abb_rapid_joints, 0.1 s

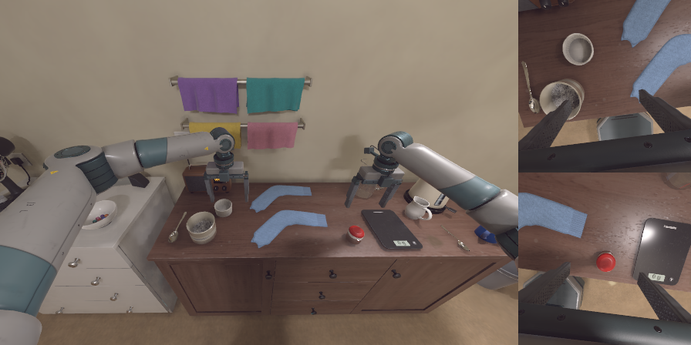R joints 68 54 -57 91 77 -104 32, 627 -415 311, 1 0 -100, 2 -100 0, 128. L joints 91 27 -92 88 -90 88 -118, 659 125 309, 1 0 -100, 2 -100 0, 128. Torso joints 752. Base. Head 0 35. Camera 138 5 803, 82 0 -57, 0 -100 0
T_ROB_R: MoveAbsJ [68.3,53.6,-57.3,91.4,77.3,-104.5,31.6], vmax, fine, tool0;
T_ROB_R: g_MoveTo 128.0;
T_ROB_L: MoveAbsJ [90.6,26.6,-92.1,88.0,-89.8,87.9,-117.7], vmax, fine, tool0;
T_ROB_L: g_MoveTo 128.0;
Set_torso [751.8];
Set_base [0.0,0.0,0.0];
Set_head [0.0,34.9];

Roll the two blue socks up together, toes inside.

T_ROB_R: MoveAbsJ [68.3,53.5,-57.4,90.8,77.2,-104.4,31.2], vmax, fine, tool0;
T_ROB_L: MoveAbsJ [90.5,26.2,-92.1,87.5,-89.8,88.0,-117.9], vmax, fine, tool0;
Set_base [27.6,-29.7,0.2];
Set_head [-0.1,34.9];
